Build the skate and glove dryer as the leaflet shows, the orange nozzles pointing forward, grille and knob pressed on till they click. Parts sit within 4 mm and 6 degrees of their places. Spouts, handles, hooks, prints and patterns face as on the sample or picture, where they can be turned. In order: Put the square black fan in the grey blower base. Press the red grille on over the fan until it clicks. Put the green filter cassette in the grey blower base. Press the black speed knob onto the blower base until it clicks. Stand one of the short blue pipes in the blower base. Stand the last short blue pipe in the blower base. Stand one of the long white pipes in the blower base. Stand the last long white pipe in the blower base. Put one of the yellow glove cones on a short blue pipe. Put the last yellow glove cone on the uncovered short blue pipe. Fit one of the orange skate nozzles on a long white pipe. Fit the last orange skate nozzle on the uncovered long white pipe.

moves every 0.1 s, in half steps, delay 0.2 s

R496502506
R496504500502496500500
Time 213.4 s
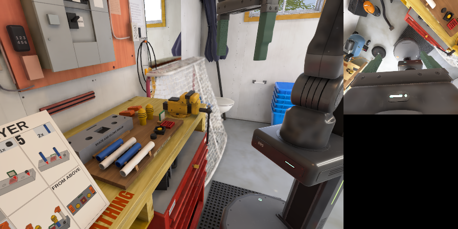C523 R534511346499600499468501595110e607440390

R494508502504488504500
R494512506508478508500
R496514510512472510500
R496516510514468510500
R494516510514466510500
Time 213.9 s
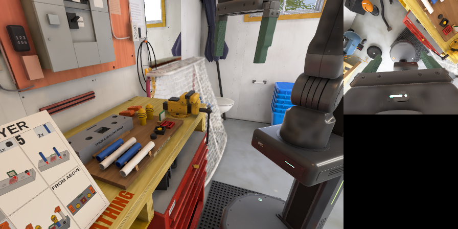C523 R534513347495600503458495590110e608440391

R492514510514466510500
R494512510514466508500
R494512506514466508500
R494512506514466508500
R494510506514466508500
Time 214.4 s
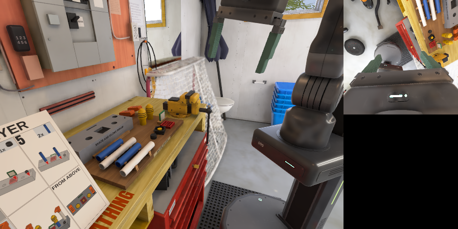C523 R534515350483598512433479571110e611439393

R494510504516466508500
R492510502516466506500
R494510502516466506500
R494508502516466506500
R494506500516466506500
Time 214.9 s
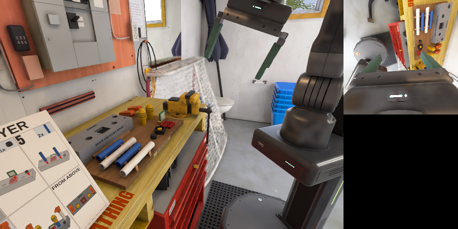C523 R533517351470594518416465543110e614439395

R494508498516466504500
R494508498516466504500
R494506498516466504500
R496506496516466504500
R496508496516466504500
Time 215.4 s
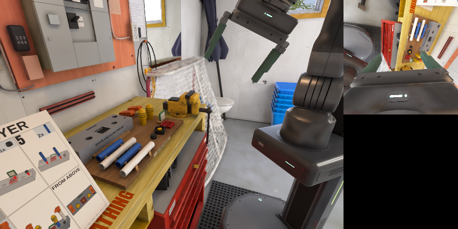C523 R533518351458589520411456508110e616440397

R496508494518466505500
R496506494518468505500
R496506492518468505500
R498508492518466505500
R498508490518466505500
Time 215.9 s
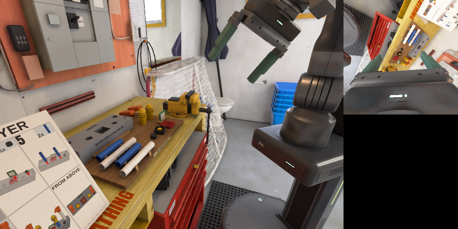C523 R533519350447583519416453473110e618440400

R498508490518468505500
R498508490518468505500
R500508488518468505500
R500508488518468503500
R500510488520466503500
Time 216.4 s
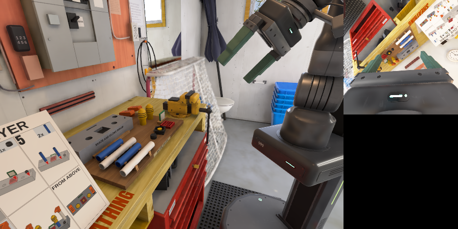C523 R534520348438577515432456441110e619440403

R502510486520466505500
R504510486518468505500
R504510486518468505500
R504510486520468505500
R504512484520468505500
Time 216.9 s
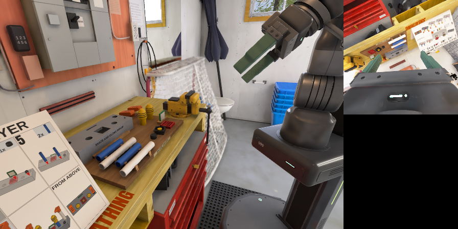C523 R537521344431572508456466417110e620440406

R504512486520468505500
R506512486520468505500
R506512484520468505500
R506514484520468505500
R508514484520470505500
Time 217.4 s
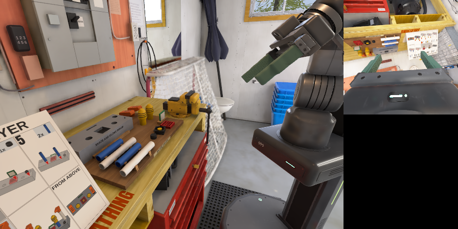C523 R541523340426567499486482403110e621441409

R508514486518472505500
R504514488516476502500
R500512492512482502500
R496508494506490502500
hold
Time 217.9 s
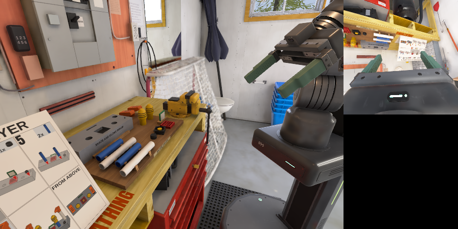C523 R545525337424564491511499401110e622441411

R490506500
R490506500500500498500
hold
hold
R488506500 B500501497
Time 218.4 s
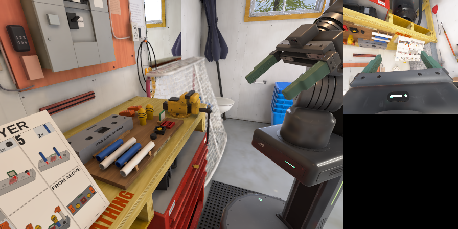C523 R546525336424564489515501401110e622441412

B501504488
B501507476
B502511465
B503514454
B504517445
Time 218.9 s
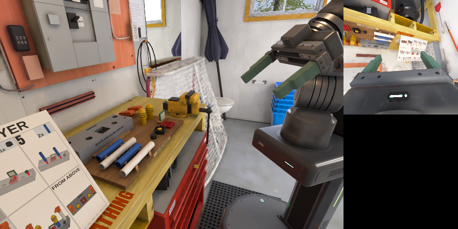C523 R542525339424564494508500400110e623441409

R490506501 B504519437
B504520430
B505521425
B505522423
B505523422
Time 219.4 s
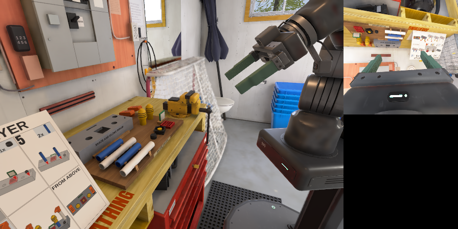C523 R532525349424564511487501401110e625441402

B505522423
B505522426
R489504510 B505520432
R484504493 B507518441
R465514475 B507516448
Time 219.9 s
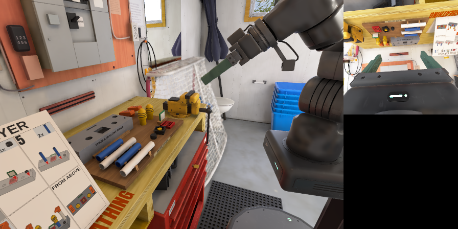C523 R525525370430564532458499409110e627441389

R469512483 B505514455
B502511464
R497500497501500502500 B499507475
R497500497 B498503488
R495500497
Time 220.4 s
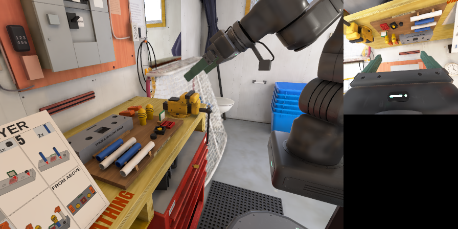C523 R518525379437564544443500418110e616440378

hold
hold
hold
R489506496
R489514496e559522546
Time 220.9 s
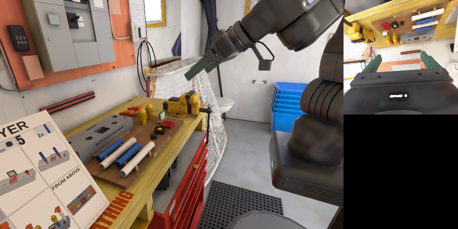C523 R518525379437564544443500418110e617440378

R492528497e565538549
R495542497e565550549
R495552497e559552546
R493550498e561552545
R493546498e564552548
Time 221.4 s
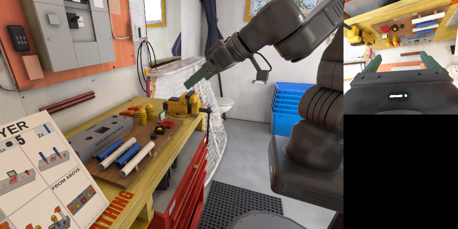C523 R518532379437564544443500418110e616445378

R493544498e566552548
R494544500e565552547
R494542500e565550547
R495538497e566550548
R495528497e570552553
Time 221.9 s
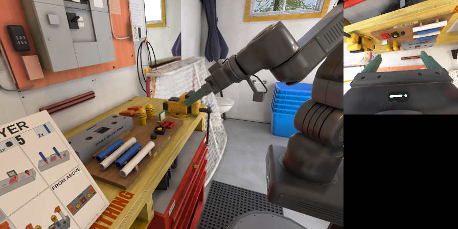C523 R518546379437564544443500418110e615458378

hold
hold
hold
hold
hold
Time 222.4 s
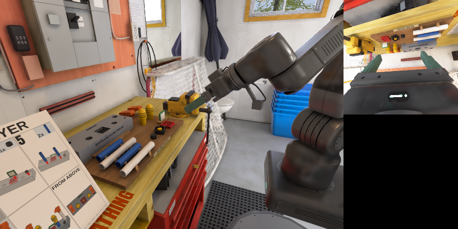C523 R518549379437564544443500418110e617464378

R485510508500504497460
R476516518502510496460
R468520528500520494460
R464522535498530494460
R459524539496534495474
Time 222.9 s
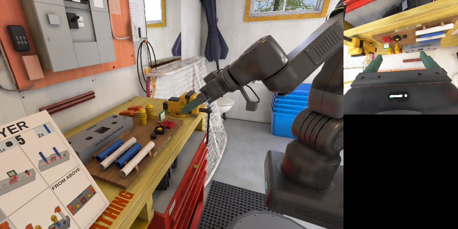C523 R515551382441565547438502421095e613463377

R459522539496536495500
R461518537496538498500
R459516539494536500500
R459516539496536501500
R461516540496536501500
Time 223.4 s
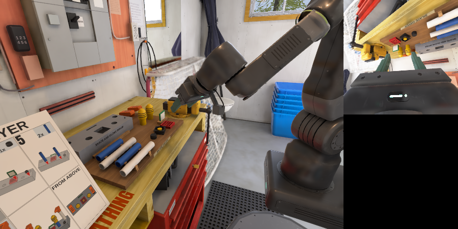C523 R505556393461570560416501445058e592464371

R459514539496536501500
R459514539494536502500
R459518539494536502500
R459522539494536502500
R459530536496536501500
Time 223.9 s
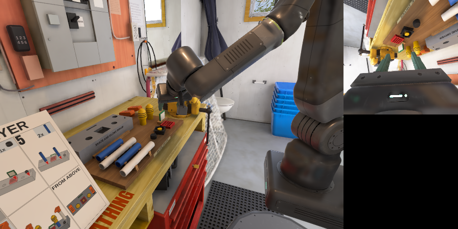C523 R495560404482573566403497477058e572469369

R462536533497536500500
R470544526497532497500
R479550521496526495500
R488540511498514494500
R493526504499506496500
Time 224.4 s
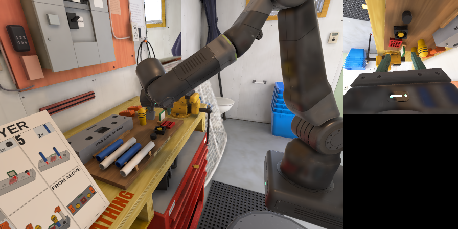C523 R487570413504575566400498509058e552478371

R496516501
R496510501
hold
hold
hold
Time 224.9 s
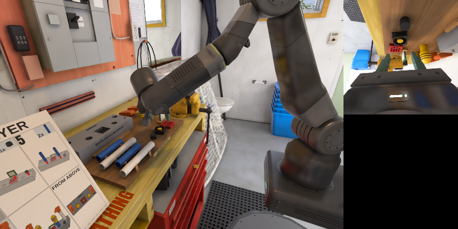C523 R486575414509576565401500514058e545483371

hold
hold
R493502501
hold
R493502501
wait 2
R496516498502500499500
R497532497
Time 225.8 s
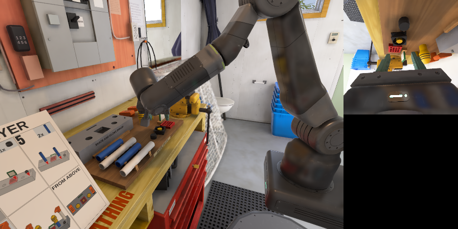C523 R486576414509576565401500514058e545483371

R497542500500502500500
R497540500500502500500
R497534500
R496524498
R496512501
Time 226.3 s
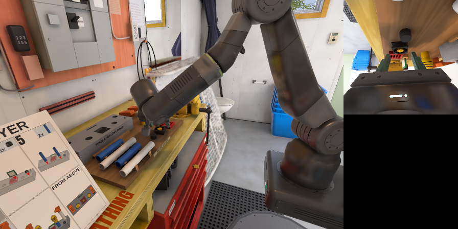C523 R486584413510575565401500515058e541486371

hold
hold
R496500498500500500460
R494500500500500500460
R496502501500500500460
hold
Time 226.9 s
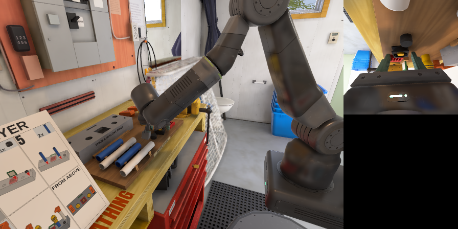C523 R486586413510575565401500515058e539487371

hold
R496500498500500500460
R496498498500500500490
R494484500500500500490
R492468499498498501490
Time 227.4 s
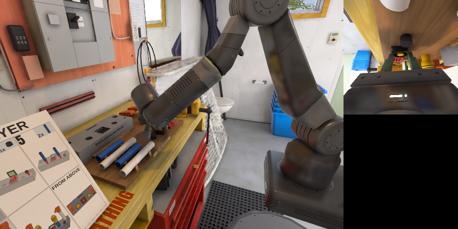C523 R486586413509575565401500515041e539487371

R480456496493488504500
R468450494490476504500
R457454490490468504500
R450464485489466502500
R443472484490464501500
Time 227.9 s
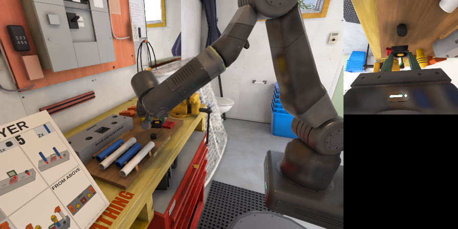C523 R482577412502578562400498505041e545483371

R440476483493462501500
R440476483496462501500
R440478483496462501500
R439482482497462500500
R439484482498462501500
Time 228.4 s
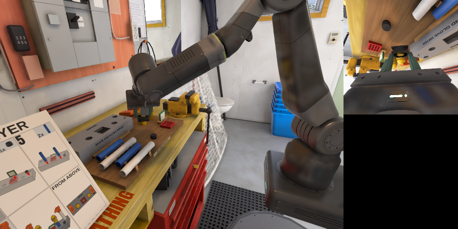C523 R469569408481582553404496472041e549480372

R437484483501460502500
R437484483503462503500
R437488483504462502500
R436490482507462502500
R436492482507462502500
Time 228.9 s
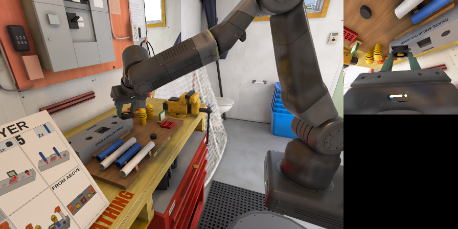C523 R453564403463582543420496440041e547481372

R439496482508462503500
R440504483510464502500
R441514485510466499500
R455528489509474498500
R471534494506484498500
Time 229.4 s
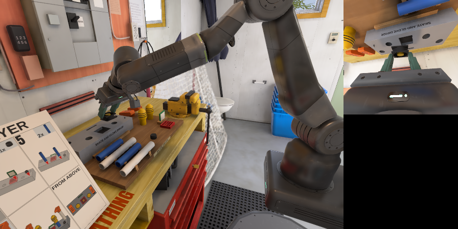C523 R437563398448579533446500416041e542485372

R483528499503492497500
R491520502
R495512504
R494508502
hold
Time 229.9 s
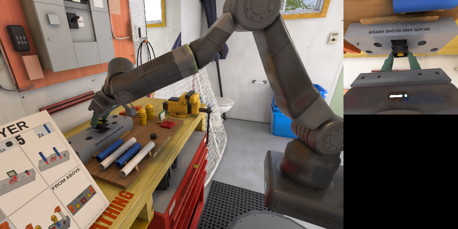C523 R431570396445578529459505409041e536490372

hold
hold
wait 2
R497498505
hold
R495500504
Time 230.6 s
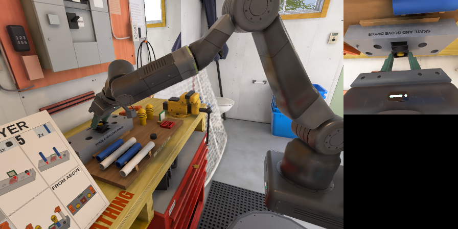C523 R431571396445578530459505409041e536490372

hold
hold
R497506503499498498500
R500510503497498497500
R500512503
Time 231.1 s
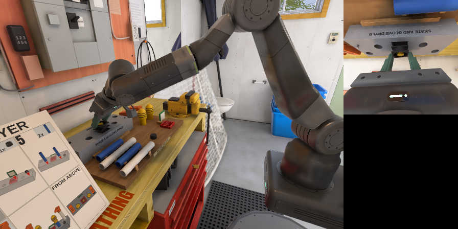C523 R431571397445578530459505409041e536490372

R497510503
R491506502
R487502501
R489504502498500507500
R494504502496500514500
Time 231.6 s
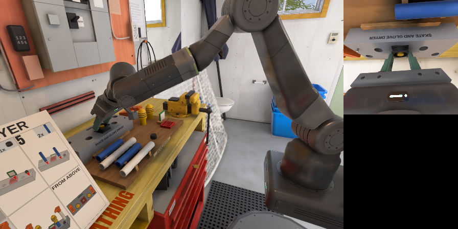C523 R432574397445579528460505409041e535491372

R495508504496500511500
R495512504
R495510504
hold
hold
